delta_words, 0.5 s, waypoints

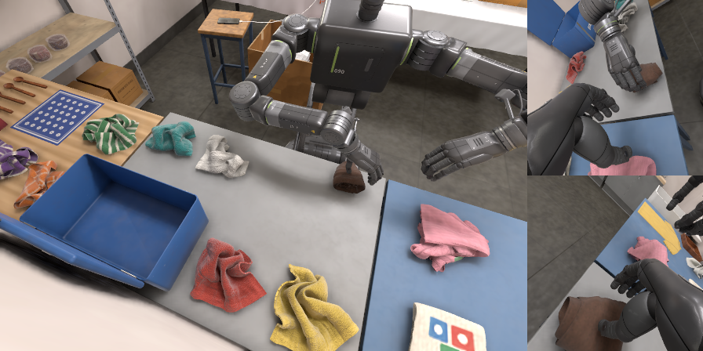R 313 668 446, 8 100 -2, 96 -8 -28, 51, tips 15 14 125, 21 79 125, 4 80 125, -13 80 121, -28 82 110. L 474 548 380, 0 100 0, 100 0 1, 55, tips 14 -12 125, 21 -82 125, 4 -82 126, -13 -82 122, -28 -85 109. Base. Camera 1514, 0 84 54, 100 0 0

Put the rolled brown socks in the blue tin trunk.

R left 2 up 16 tipright 2 open 1t500500500i500500500m500499500r500500500l500500500 L up 1 tipaway 0 open 1t500500500i500500500m500500500r500499500l500500500 B500499500
